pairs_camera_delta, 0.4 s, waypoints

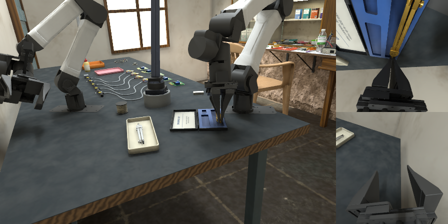R -382 -40 643, 36 71 -60, -75 -17 -64, 75. L 146 19 662, 2 100 -9, 99 -3 -12, 3. Camera 298, -7 -93 -37

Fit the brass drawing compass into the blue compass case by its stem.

L: position x=+0 y=+7 z=+4 rotation rx=+2.7 ry=+0.2 rz=-0.4 grip=-3
